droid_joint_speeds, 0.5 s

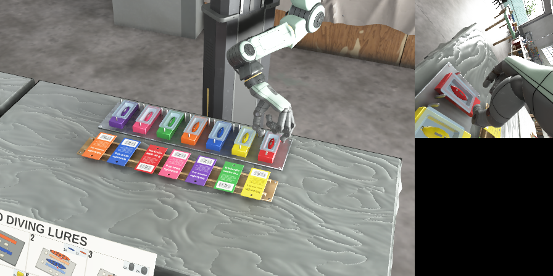R joints 77 -27 122 45 -90 -117, 274 -173 78, 26 -30 -92, 83 56 5, 30, tips 23 24 141, 22 93 145, 7 54 109, -14 48 80. Torso joints 785. Base. Camera 1232 -1118 1113, -63 46 -62, 58 82 2

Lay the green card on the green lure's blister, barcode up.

[0.00, 0.00, 0.00, 0.00, 0.00, 0.00, 0.00, -0.007, -0.049, 0.000, 0.013, 0.035, -0.002, 0.005, 0.119, 0.046, 0.000, 0.000, 0.000, 0.000, 0.000, 0.000, 0.000]
